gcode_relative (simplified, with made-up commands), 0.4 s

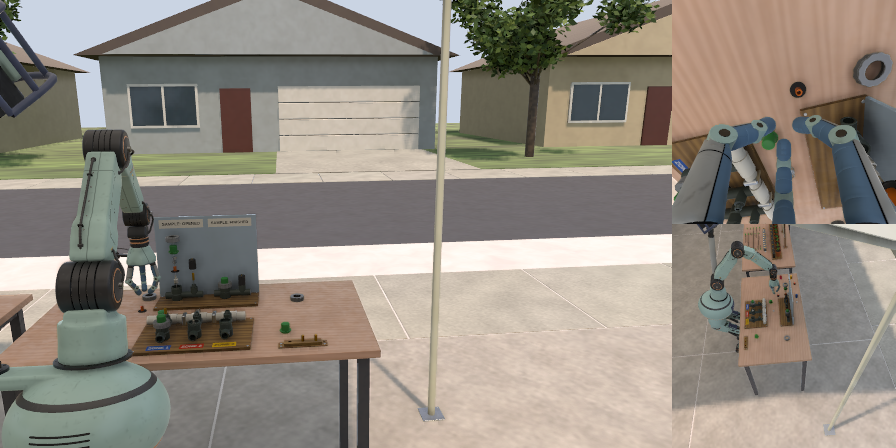R 457 29 89, -1 -1 -100, 72 -69 0, 23, tips 0 -20 147, 17 10 146, -17 9 147. Base. Camera -1206 -464 685, 97 -8 -23, -9 -100 -1

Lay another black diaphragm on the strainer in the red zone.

G91 G1 X26.7 Y13.8 Z-19.7 A0.1 B0.0 C8.8 S23.0
